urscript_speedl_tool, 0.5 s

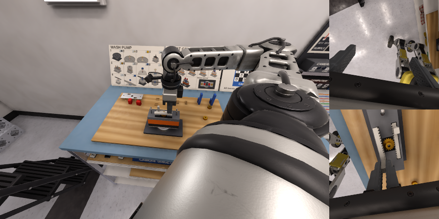R 22 333 337, 0 100 0, 11 0 99, 9. L -423 113 -207, 0 100 0, 63 0 77, 110. Base. Head -51 45. Camera 500, 0 70 71, 100 0 0

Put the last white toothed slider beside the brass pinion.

speedl(in_tool([-0.001, -0.001, 0.038, 0.00, 0.00, 0.00]), a=5) # right
rq_move(255) # right
speedl(in_tool([0.000, 0.000, 0.000, 0.00, 0.00, 0.00]), a=5) # left
rq_move(0) # left
set_base([0.000, 0.000, 0.000])
set_head([0.00, 0.00])
